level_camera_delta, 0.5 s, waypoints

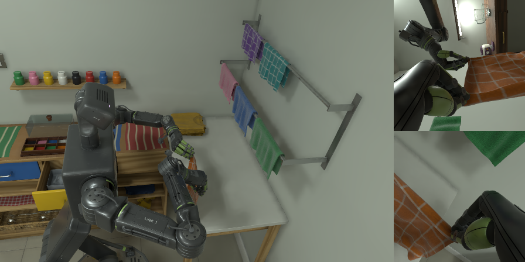R 95 941 831, 17 98 6, 94 -18 30, 0, tips 13 38 125, 18 46 124, 4 47 125, -13 47 122, -28 49 109. L 54 946 1038, 82 40 -42, 31 30 90, 0, tips 14 -44 124, 23 -47 125, 4 -51 127, -13 -47 122, -27 -49 109. Base. Camera 1383, 6 60 79, 100 -10 0

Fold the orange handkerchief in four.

R446523513496501512500t504524490i502489496m501494497r500501500l500500500 L446520514499493536500t504480491i497510495m501510495r500500500l500500500
